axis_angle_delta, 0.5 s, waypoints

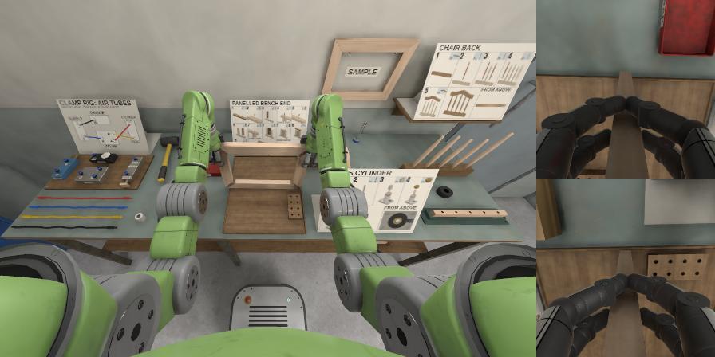R 613 -165 210, 0 7 -100, -100 0 0, 0, tips 19 -4 147, 18 8 147, -18 17 147, -18 -19 146. L 614 209 218, 0 -3 -100, 100 0 0, 0, tips 18 6 146, 18 -7 146, -18 -18 147, -18 19 147. Base. Head 0 54. Camera 108 0 786, 58 0 -81, 0 -100 0

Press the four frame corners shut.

right position: 0.0 0.2 -0.1; rotation: -0.85 -0.49 -0.18 0.1; thumb: 0.0 0.4 -0.2; index: 0.0 -0.5 -0.2; middle: 0.0 -0.6 -0.2; ring: 0.0 0.4 -0.1
left position: -0.3 -1.1 -2.3; rotation: -1.00 0.00 0.00 2.7; thumb: 0.0 -0.2 -0.1; index: 0.0 0.3 -0.2; middle: 0.0 0.6 -0.2; ring: 0.0 -0.5 -0.2
base: 0.0 0.0 0.1
head: 0.1 0.0
